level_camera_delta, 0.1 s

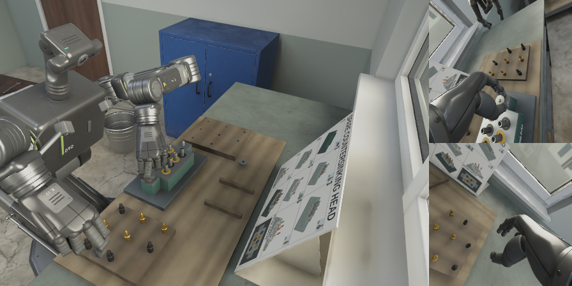R -212 468 314, 0 100 0, 90 0 -43, 47, tips 15 16 124, 24 78 126, 7 77 126, -10 40 66, -21 39 60. L -156 544 578, 0 100 0, -22 0 98, 14, tips 15 -31 123, 23 -56 124, 12 -64 126, -10 -43 56, -22 -42 51. Base. Camera 633, 3 60 80, 100 -5 0

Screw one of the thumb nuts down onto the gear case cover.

R501500500500500500501t500500500i500500500m500500500r500500499l500500500 L507500501500500500486t496473488i498509496m495516492r500501500l500500500 B500500500
